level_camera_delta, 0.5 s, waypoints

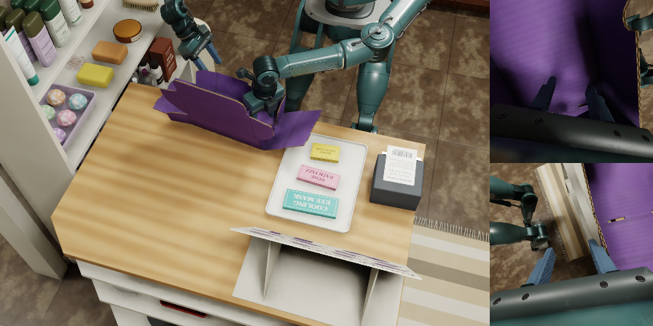R -153 1195 1211, 47 85 -25, -44 -1 -90, 57. L -2 1216 1020, -6 100 8, 83 0 56, 50. Base. Camera 2051, -4 82 58, 100 4 0

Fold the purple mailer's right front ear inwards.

R510501431500500500505 L500518500501500501500 B500500500
